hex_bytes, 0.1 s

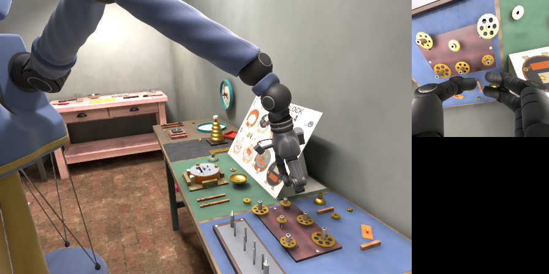R 233 386 670, 23 97 -1, 0 1 100, 12, tips 0 -18 158, 15 17 160, -15 16 160. Base. Camera 1281, -2 32 95, 100 6 0

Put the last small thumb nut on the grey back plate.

6CE7E58797F27D2801EAA800800800800800800800800800800800800
